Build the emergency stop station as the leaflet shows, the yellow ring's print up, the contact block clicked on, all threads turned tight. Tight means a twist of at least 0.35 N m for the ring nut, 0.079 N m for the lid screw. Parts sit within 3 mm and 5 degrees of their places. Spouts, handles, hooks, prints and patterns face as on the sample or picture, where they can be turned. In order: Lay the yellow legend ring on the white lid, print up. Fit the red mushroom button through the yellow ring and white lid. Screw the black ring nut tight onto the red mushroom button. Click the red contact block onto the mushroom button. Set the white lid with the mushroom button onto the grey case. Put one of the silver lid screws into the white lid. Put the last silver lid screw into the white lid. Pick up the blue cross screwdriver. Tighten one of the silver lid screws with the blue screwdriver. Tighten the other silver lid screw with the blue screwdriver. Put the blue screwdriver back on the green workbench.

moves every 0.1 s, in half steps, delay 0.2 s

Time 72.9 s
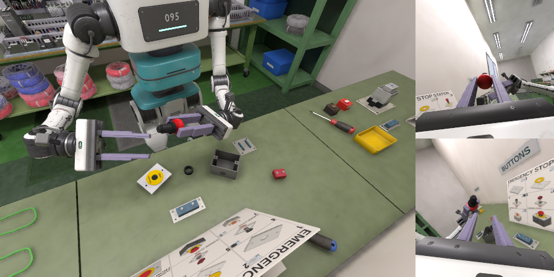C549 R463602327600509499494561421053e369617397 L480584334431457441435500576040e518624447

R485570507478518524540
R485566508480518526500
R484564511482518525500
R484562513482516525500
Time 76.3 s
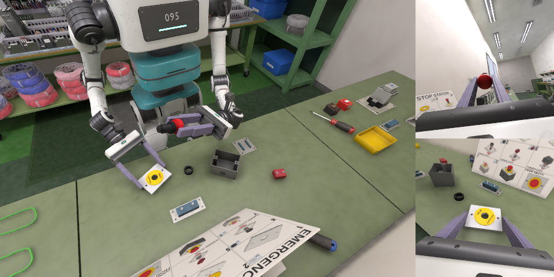C549 R454655336566557451440500420100e376616437 L480584334431457441435500576040e518624447

R500500500500500500490
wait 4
R500486500
R500470500
R502458500500496500500 L500500500504502497500
R506456499500494500500 L502502500509504492500
R515468495500490500500 L504504497516506487500
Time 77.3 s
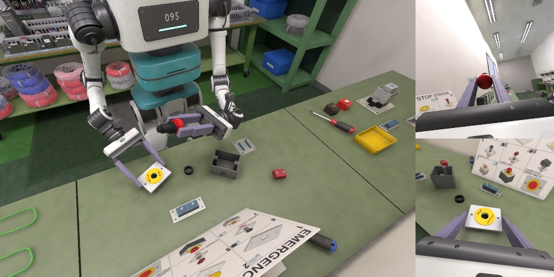C549 R454649336566558452441500419100e375617436 L480584334431458441436499577040e519624447

R523482494500484500500 L508506497523506482500e560486494
R527490494500480498500 L510506496527508479500
R527494494500480498500 L510506496529508477500
R528494496500482500500 L510508496528506475500
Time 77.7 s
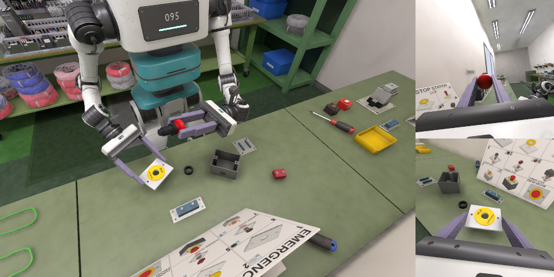C549 R458644335571558459450500413100e373618426 L482585333424477440439495579040e532621446

R528494496500482500500 L510508496528506475500
R528492496498480500500 L510510498528504475500
R526494496498480500500 L510510496528504475500
R526492496500480498500 L508510499526504475500
